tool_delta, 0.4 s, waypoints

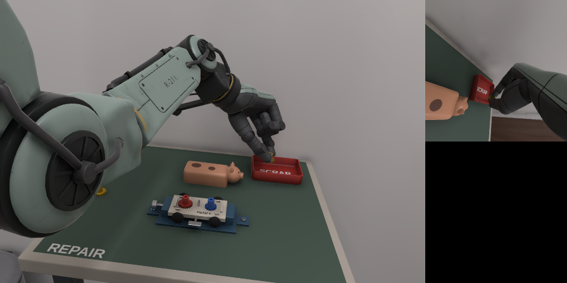R 137 301 594, 51 83 -22, 51 -9 86, 0, tips 20 43 149, 22 69 150, 8 54 76, -14 52 67. Camera 1173, 3 43 90, 100 -6 0

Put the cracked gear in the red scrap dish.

R513533537505503508501t501510497i502491497r500500500
